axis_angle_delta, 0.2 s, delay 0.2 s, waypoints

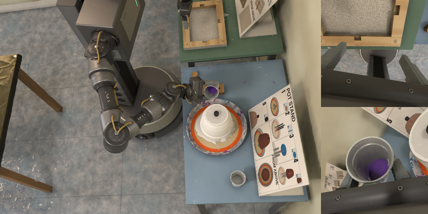R 557 -264 246, 83 40 -40, -4 -67 -74, 54. L 361 140 214, 0 0 -100, 0 -100 0, 110. Camera 660 -912 1549, -23 37 -90, 97 21 -16

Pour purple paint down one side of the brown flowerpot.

right position: 1.2 2.4 -0.4; rotation: 0.88 -0.31 0.36 3.2; gripper: 4.9
left position: 0.0 0.0 0.0
